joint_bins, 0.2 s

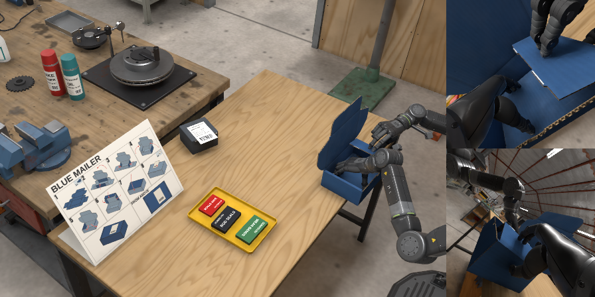R joints 28 29 -23 87 109 -55 -82, 510 -89 882, 33 64 -69, 10 70 70, 59, tips 15 10 124, 24 85 125, 6 83 125, -10 40 66, -22 39 60. L joints 39 14 -44 95 13 -81 36, 529 43 816, 2 0 -100, -98 17 -2, 92, tips 14 7 125, 21 -101 126, 3 -101 125, -12 -101 121, -28 -101 104. Torso joints 282. Base. Camera 208 1316 2093, 43 -60 -68, -81 -59 0

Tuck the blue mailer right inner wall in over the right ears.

127 128 128 129 127 129 128 153 128 128 128 127 128 128 128 128 128 128 128 128 128 128 128 128 128 128 128 128 128 128 206 128 128 128 128 128 128 128 128 128 128 128 128 128 128 128 128 128 128 128
